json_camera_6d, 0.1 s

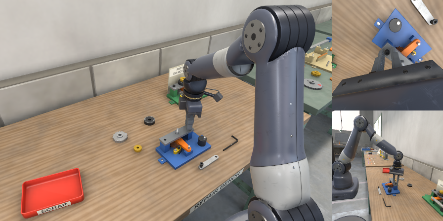R 84 51 880, -5 80 59, 10 60 -80, 19. Base. Camera 641, 5 -80 -59
{"arm": {"position": [0.084, 0.051, 0.880], "rotation": [0.994, -0.013, 0.110, 0.096, 0.596, -0.798], "gripper": 0.019}, "base": [0.000, 0.000, 0.000]}

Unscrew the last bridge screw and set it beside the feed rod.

{"arm": {"position": [0.085, 0.050, 0.881], "rotation": [0.926, 0.263, -0.271, -0.374, 0.534, -0.758], "gripper": 0.019}, "base": [0.000, 0.000, 0.000]}
